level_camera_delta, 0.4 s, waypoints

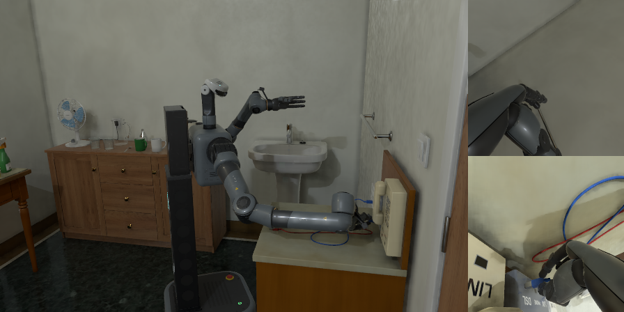R 489 596 1250, 88 13 46, -37 80 47, 0, tips 16 36 123, 24 58 124, 6 45 64, -14 43 56. L 326 214 1920, 75 -9 -65, -66 -5 -75, 96, tips 17 13 122, 29 -106 123, 6 -107 125, -18 -107 121. Base. Camera 661, -1 26 97, 100 3 0

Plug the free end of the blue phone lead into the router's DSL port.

R503500499496500502500t504516494i499484494m500500500r500499500 L500500500 B500500500
